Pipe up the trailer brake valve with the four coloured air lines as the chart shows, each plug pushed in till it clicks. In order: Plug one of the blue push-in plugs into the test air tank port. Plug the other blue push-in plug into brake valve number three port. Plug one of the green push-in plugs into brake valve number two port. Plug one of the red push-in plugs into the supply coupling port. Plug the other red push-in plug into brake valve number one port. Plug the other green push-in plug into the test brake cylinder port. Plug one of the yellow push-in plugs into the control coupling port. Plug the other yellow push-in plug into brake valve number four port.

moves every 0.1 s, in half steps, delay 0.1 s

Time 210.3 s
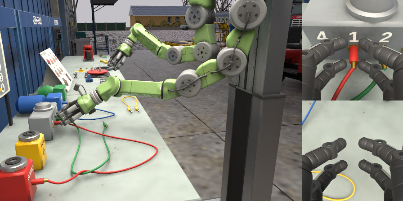C517 R449562623443577471455500589016t518484647i518516646m482516647r482484647e541543596 L412595498414547482480501598015t518515646i518485647m482483646r482517647e541558491

Lm500501500r500499500
hold
L508486500500500498500
L518464502502500492500
L540442506503500486500
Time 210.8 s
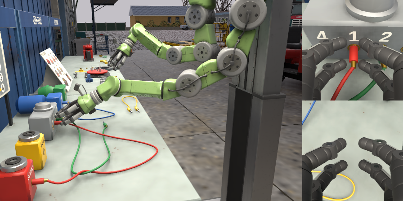C517 R449562623443577471455500589016t518484647i518516646m482516647r482484647e541543596 L413593498414548482480501598015t518515646i518484647m482484646r482516647e542558491

L567426510505502478500
L584434508505512477500
L584452498503528478500
L575472485499542484500
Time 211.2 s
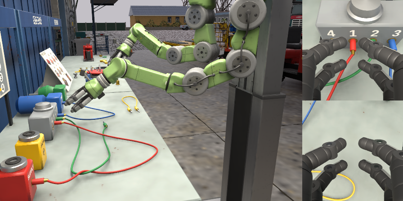C517 R449562623443577471455500589016t518484647i518516646m482516647r482484647e541543596 L427580500421561489486500599015t518516646i518484647m482484646r482516647e552556488

L558484478496548489500
L548494476495550493500
L544498477497552493500
L544498477499552494500
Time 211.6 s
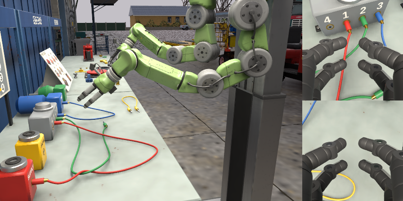C517 R449562623443577471455500589016t518484647i518516646m482516647r482484647e541543596 L440577497427567515522503597015t518516646i518484647m482484646r482516647e560557481

L544496477499552494500
L546496475497552495500
L544496475497552495500
L544498477497552493500
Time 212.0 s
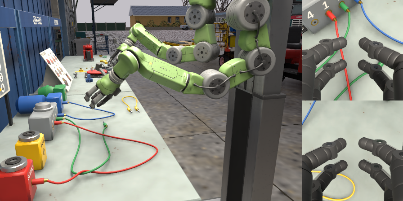C517 R449562623443577471455500589016t518484647i518516646m482516647r482484647e541543596 L450577493440570539557503582015t518516646i518484647m482484646r482516647e560555476

L542496476497552493500
L542496476497550495500
L540498478499548494500
L532498482499540494500
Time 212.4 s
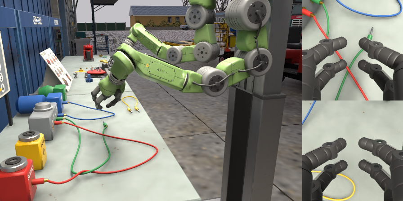C517 R449562623443577471455500589016t518484647i518516646m482516647r482484647e541543596 L459576489461573557584502555015t518516646i518484647m482484646r482516647e555551471

L526498485499532496500
L519500490498520498500
hold
L504498499500502500500
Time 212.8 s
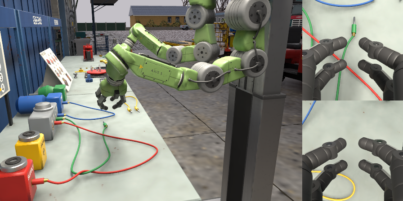C517 R449562623443577471455500589016t518484647i518516646m482516647r482484647e541543596 L464576486475574562593500537015t518516646i518484647m482484646r482516647e552548469

hold
hold
L497514514
L489530530
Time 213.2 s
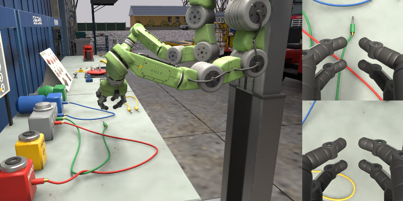C517 R449562623443577471455500589016t518484647i518516646m482516647r482484647e541543596 L464576487475574563593500537015t518516646i518484647m482484646r482516647e551548469

L484540546
L480546555500500500500
L479552559
L480554557
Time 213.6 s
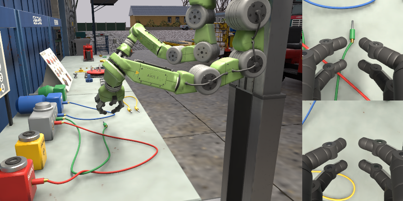C517 R449562623443577471455500589016t518484647i518516646m482516647r482484647e541543596 L460586498476574563593500536015t518516646i518484647m482484646r482516647e549552473

L481556551
L484560546500500500500
L491552531
L497540516500500502500
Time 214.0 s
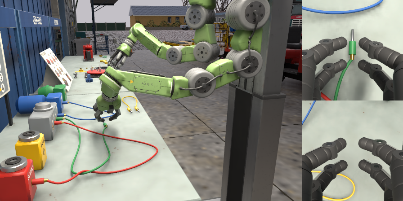C517 R449562623443577471455500589016t518484647i518516646m482516647r482484647e541543596 L455599509477574563593499536015t518516646i518484647m482484646r482516647e547555476

L500530508
L501520504
L500510500
hold
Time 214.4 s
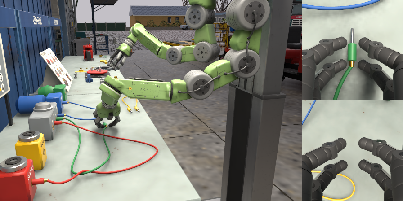C517 R449562623443577471455500589016t518484647i518516646m482516647r482484647e541543596 L454605511476574563593500536015t518516646i518484647m482484646r482516646e547556477

hold
Lr500499500
Lt500498500i500503500m500502500r500497500
Lt500496500i500505500m500504500r500495500
Lt500496500i500505500m500504500
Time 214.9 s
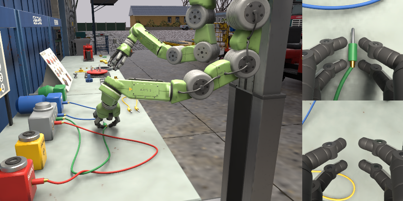C517 R449562623443577471455500589016t518484647i518516646m482516647r482484647e541543596 L454605510476574563593500536011t518514646i518487647m482485646r482515647e546556477

Lt500496500i500506500m500504500r500495500
Lt500496500i500506500m500504500r500495500
Lt500496500i500506500m500504500r500495500
Lt500496500i500506500m500505500r500495500
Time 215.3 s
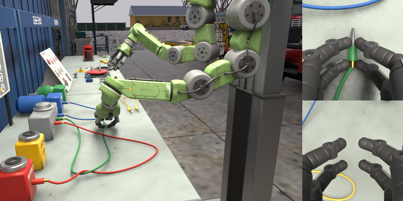C517 R449562623443577471455500589016t518484647i518516646m482516647r482484647e541543596 L454605510476574563593500536000t518508646i518493647m482489647r482512647e546556477

Lt500496500i500506500m500501500r500500499
Lt500495500i500506499m500500499r500500499
Lt500494499
Lt500493499
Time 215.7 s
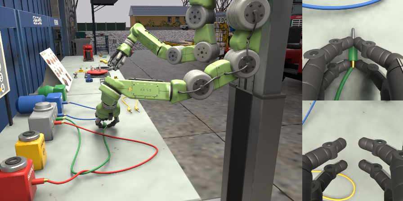C517 R449562623443577471455500589016t518484647i518516646m482516647r482484647e541543596 L454605511476574563593500536000t518507648i518494649m482490646r482512646e546556477

Lt500487493i500521489m500517493r500484493
Lt500472481i500542469m500537476r500463476
Lt500460466i500555443m500551453r500449454
Lt500458462i500556435m500552446r500446447
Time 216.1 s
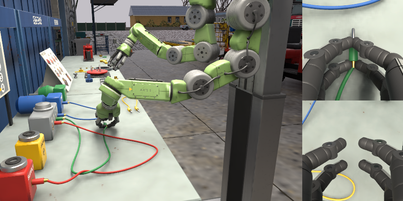C517 R449562623443577471455500589016t518484647i518516646m482516647r482484647e541543596 L454605511476574563593500536000t518503646i518495648m482492645r482511646e546557477

Lr500446446
Lt500460464
hold
L504498499t500462466
L505490497
L502478498
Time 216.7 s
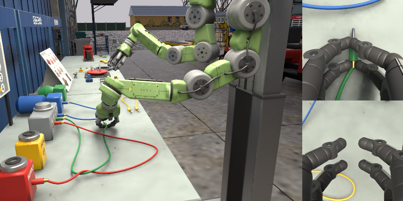C517 R449562623443577471455500589016t518484647i518516646m482516647r482484647e541543596 L455605510476574563593500536000t518501644i518494648m482492645r482511646e547556477

Re498498500 L502456498e496496499
L502438498
L502440498
L502454498
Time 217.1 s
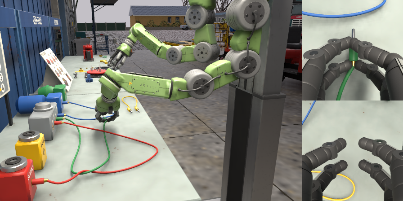C517 R449562623443577471455500589016t518484647i518516646m482516647r482484647e541543596 L454595510476574562593500536000t518501644i518494648m482492645r482511646e547554477

L502474498
hold
hold
hold
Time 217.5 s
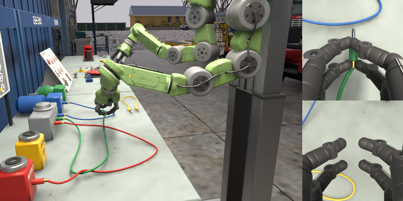C517 R449562623443577471455500589016t518484647i518516646m482516647r482484647e541543596 L455591510476574563593500536000t518501644i518494648m482492645r482511646e546553477

hold
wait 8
B500499500
B500497500
B500495500
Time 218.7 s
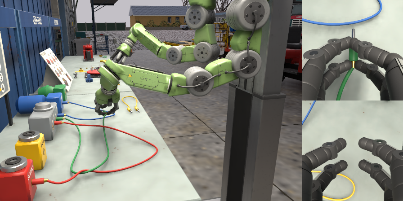C517 R449562623443577471455500589016t518484647i518516646m482516647r482484647e541543597 L454591510476574563593500536000t518501644i518494648m482492645r482511646e546553477

B500494500
B500493500
B500492500
B500491500
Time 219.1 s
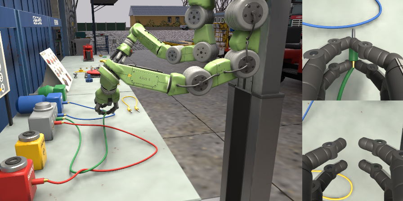C517 R448562626443577471455500589016t518484647i518516646m482516647r482484647e540543600 L454591513476574563593500536000t518501644i518494648m482492645r482511646e546553480

B500490500
B500490500
B500490500
B500490500
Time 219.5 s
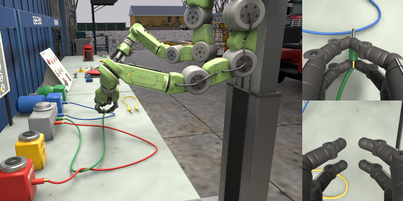C517 R447562630443577471455500589016t518484647i518516646m482516647r482484647e539543604 L453591517476574563593500536000t518501644i518494648m482492645r482511646e545553484

B500490500
B500491500
B500492500
B500493500
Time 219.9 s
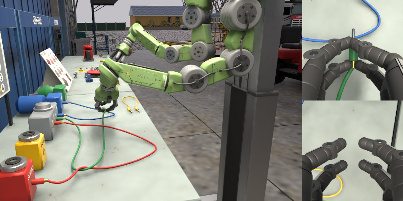C517 R446562635443577471455500589016t518484647i518516646m482516647r482484647e538543608 L452591522476574563593500536000t518501644i518494648m482492645r482511646e544553488

B500494500
B500495500
B500496500
hold
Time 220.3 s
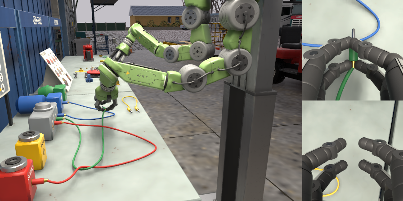C517 R446562637443577471455500589016t518484647i518516646m482516647r482484647e538543610 L452591524476574563593500536000t518501644i518494648m482492645r482511646e543553491

hold
B500499500
B500497500
B500495500
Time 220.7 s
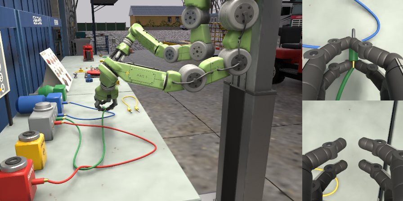C517 R446562637443577471455500589016t518484647i518516646m482516647r482484647e538543611 L451591524476574563593500536000t518501644i518494648m482492645r482511646e543553491

B500494500
B500493500
B500492500
B500491500
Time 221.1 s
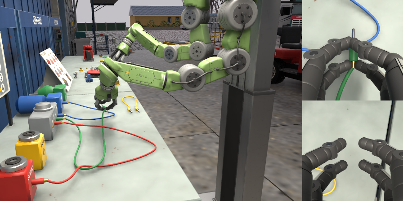C517 R445562640443577471455500589016t518484647i518516646m482516647r482484647e537543614 L451591527476574563593500536000t518501644i518494648m482492645r482511646e542553494

B500490500
B500490500
B499490500
B499490499
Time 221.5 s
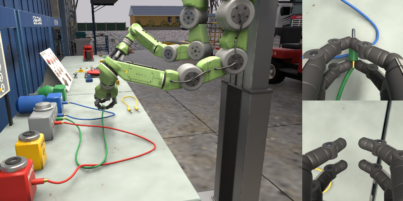C517 R444562644443577471455500589016t518484647i518516646m482516647r482484647e536543618 L450591531476574563593500536000t518501644i518494648m482492645r482511646e542553499

B500491500
B500491500
B500492500
B500493500
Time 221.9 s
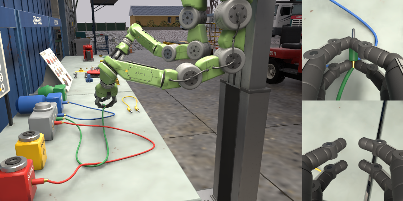C517 R444562649443577471455500589016t518484647i518516646m482516647r482484647e535543622 L449591536476574563593500536000t518501644i518494648m482492645r482511646e541553503

B500494500
B500495500
hold
hold
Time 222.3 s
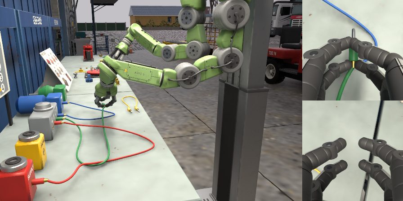C517 R443562651443577471455500589016t518484647i518516646m482516647r482484647e535543624 L449591538476574562593500536000t518501644i518494648m482492645r482511646e540553504

B500499500
B500498500
B500497500
B500495500
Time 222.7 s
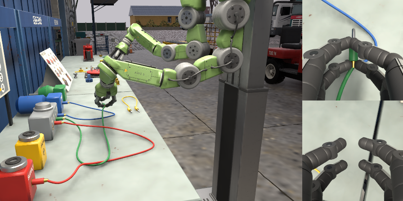C517 R443562651443577471455500589016t518484647i518516646m482516647r482484647e535543625 L449591538476574563593500536000t518501644i518494648m482492645r482511646e540553505

B500493500
B500492500
B500492500
B500491500
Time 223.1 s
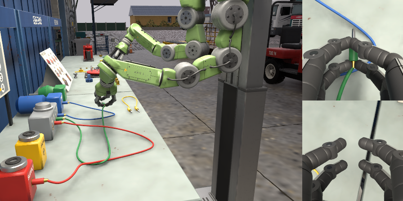C517 R442562654443577471455500589016t518484647i518516646m482516647r482484647e534543628 L448591541476574563593500536000t518501644i518494648m482492645r482511646e540553508

B500490500
B500490500
B500490500
B500490500
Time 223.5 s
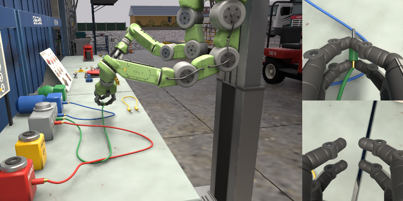C517 R442562658443577471455500589016t518484647i518516646m482516647r482484647e533543632 L447591546476574563593500536000t518501644i518494648m482492645r482511646e539553513

B500490500
B500491500
B500492500
B500493500
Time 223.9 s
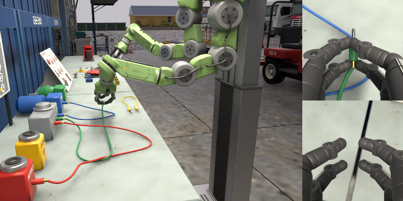C517 R441562663443577471455500589016t518484647i518516646m482516647r482484647e532543636 L446591550476574562593500536000t518501644i518494648m482492645r482511646e538553517

B500494500
B500496500
B500498500
hold
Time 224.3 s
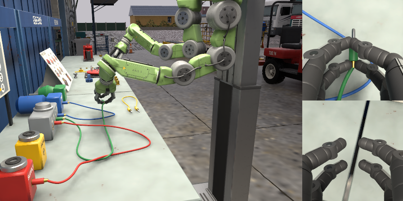C517 R440562665443577471455500589016t518484647i518516646m482516647r482484647e532543638 L446591552476574562593500536000t518501644i518494648m482492645r482511646e537553518

B500499500
B500498500
B500496500
B500495500
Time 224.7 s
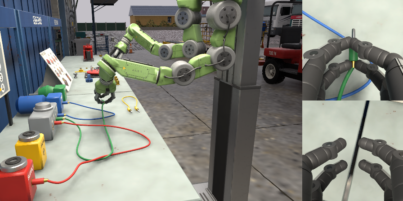C517 R440562665443577471455500589016t518484647i518516646m482516647r482484647e532543639 L446591552476574563593500536000t518501644i518494648m482492645r482511646e537553519

B500493500
B500492500
B500491500
B500491500
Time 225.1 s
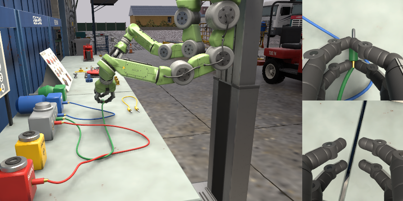C517 R439562668443577471455500589016t518484647i518516646m482516647r482484647e531543642 L445591556476574563593500536000t518501644i518494648m482492645r482511646e536553523

B499491500
B499490499
B500490499
B500490500
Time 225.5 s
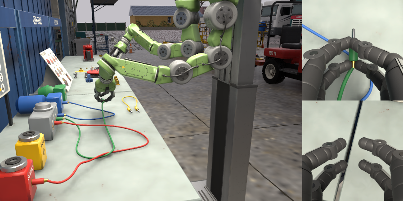C517 R439562673442577472455500590016t518484647i518516646m482516647r482484647e530543646 L444591560476574563593500536000t518501644i518494648m482492645r482511646e536553527

B500491501
B500491500
B500492500
B500494500
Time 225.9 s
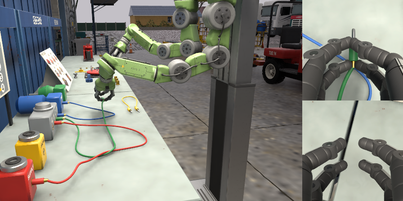C517 R438562677443577471455500590016t518484647i518516646m482516647r482484647e529543650 L443591564476574563593500536000t518501644i518494648m482492645r482511646e535553531

B500496500
L502498498 B500497500
B500498500
hold
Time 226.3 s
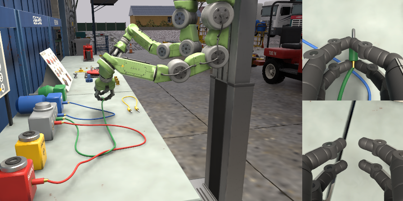C517 R437562678443577471455500589016t518484647i518516646m482516647r482484647e529543652 L443591566476574563593500536000t518501644i518494648m482492645r482511646e535553532

B500499500
B500497500
B500495500
B500494500
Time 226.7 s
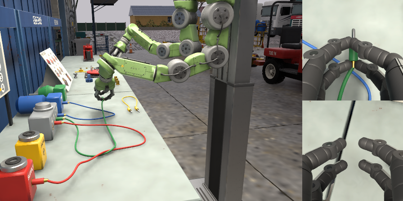C517 R437562679442577472455500590016t518484647i518516646m482516647r482484647e529543653 L443591566476574563593500536000t518501644i518494648m482492645r482511646e534553533

B500493500
B500492500
B500491500
B500491500
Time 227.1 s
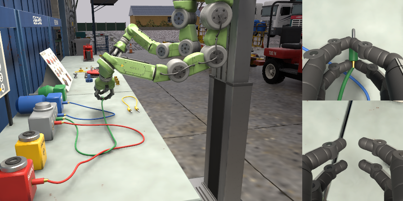C517 R437562683443577471455500590016t518484647i518516646m482516647r482484647e528543656 L442591570476574563593500536000t518501644i518494648m482492645r482511646e534553537

B500491500
B500490500
B500490500
B500490500
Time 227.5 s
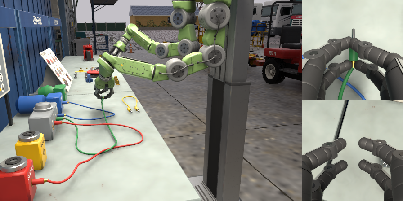C517 R436562687443577471455500589016t518484647i518516646m482516647r482484647e527543660 L441591574476574563593500536000t518501644i518494648m482492645r482511646e533553541

B500490500
B500491500
B500492500
B500493500
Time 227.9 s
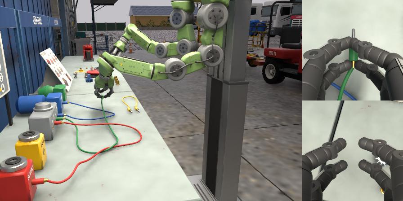C517 R435562691443577471455500590016t518484647i518516646m482516647r482484647e526543664 L440591578476574562593500536000t518501644i518494648m482492645r482511646e532553545

B500495500
B500496500
B500497500
hold
